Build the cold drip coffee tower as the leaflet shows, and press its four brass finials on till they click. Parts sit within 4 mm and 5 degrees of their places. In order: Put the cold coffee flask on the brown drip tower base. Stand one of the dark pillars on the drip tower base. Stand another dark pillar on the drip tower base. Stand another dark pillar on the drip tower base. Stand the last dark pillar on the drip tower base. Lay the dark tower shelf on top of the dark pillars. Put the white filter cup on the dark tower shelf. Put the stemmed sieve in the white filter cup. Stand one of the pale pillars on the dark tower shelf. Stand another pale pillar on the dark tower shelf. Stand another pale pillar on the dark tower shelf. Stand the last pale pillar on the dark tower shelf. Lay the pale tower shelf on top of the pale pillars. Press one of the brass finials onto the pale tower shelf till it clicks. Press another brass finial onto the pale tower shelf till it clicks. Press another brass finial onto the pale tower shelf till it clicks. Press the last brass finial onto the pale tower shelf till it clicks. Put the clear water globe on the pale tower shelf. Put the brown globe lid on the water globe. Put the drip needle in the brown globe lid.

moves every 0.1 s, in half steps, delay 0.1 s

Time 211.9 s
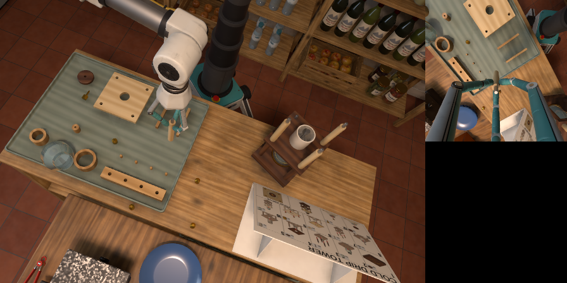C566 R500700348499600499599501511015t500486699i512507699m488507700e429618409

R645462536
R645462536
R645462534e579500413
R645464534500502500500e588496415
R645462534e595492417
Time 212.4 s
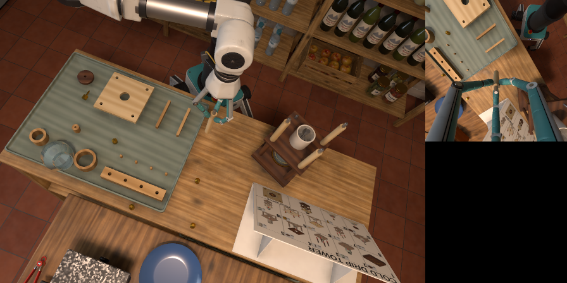C566 R529693354500600499599500510015t500486699i512507699m488507700e443620391

R645462536
R645464534
R645464534499502498500e618486431
R645464534
R645462536
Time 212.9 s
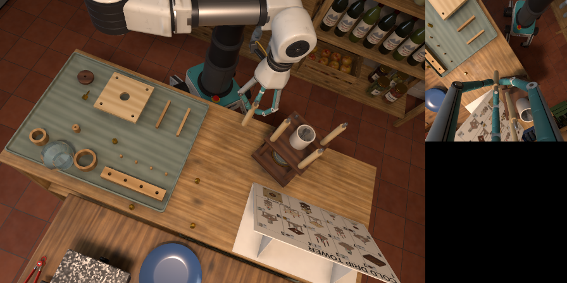C566 R561686360500600499600500509015t500486699i512507699m488507700e470618371

R645462536
R645462534
R640464533499502498500e631480471
R632470533
R606488528
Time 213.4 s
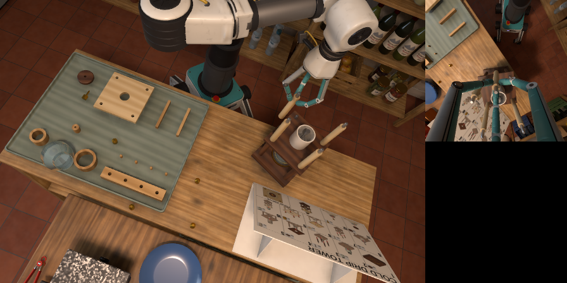C566 R589679366500600499600500508015t500486699i512507699m488507700e498614363

R577506522
R543512513
R519508507
R505502503498500499500
hold
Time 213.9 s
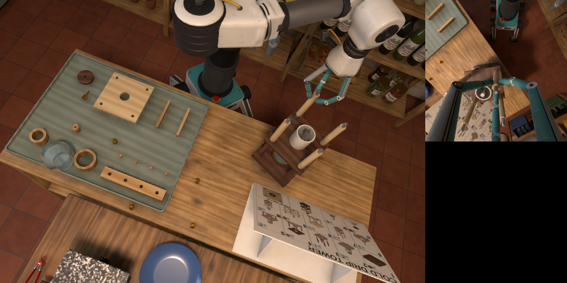C566 R599680368500600499600500508015t500486699i512507699m488507700e508615362

hold
R501498504
R501500504
R501504504
R501506504
R501508504
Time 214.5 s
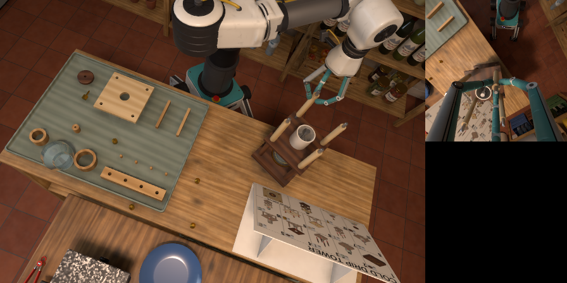C566 R599681368501600498600499508015t500486699i512507699m488507700e507615362

R501510504
R501510504
R501514504
R501516504
R499520504
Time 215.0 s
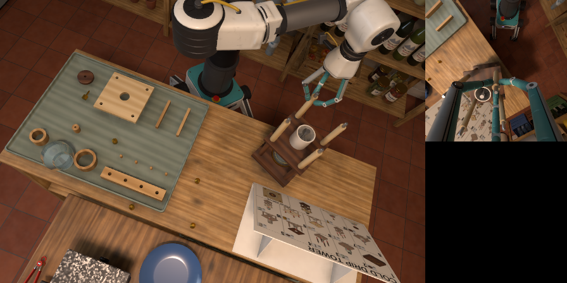C566 R599683368501600498600499508015t500486699i512507699m488507700e508616362

R499520504
R499516504
hold
hold
hold
